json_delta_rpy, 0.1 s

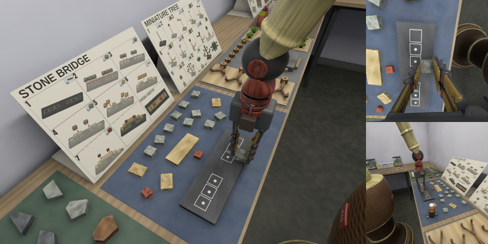R 466 -33 61, 0 -1 -100, -100 -9 0, 29. Base. Camera 397 365 545, 39 -60 -70, -86 -51 -4

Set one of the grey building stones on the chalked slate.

{"arm": {"position": {"x": 5.3, "y": 23.1, "z": -0.4}, "rotation": {"roll": 0.3, "pitch": -0.3, "yaw": -0.5}, "grip": 0.17}}
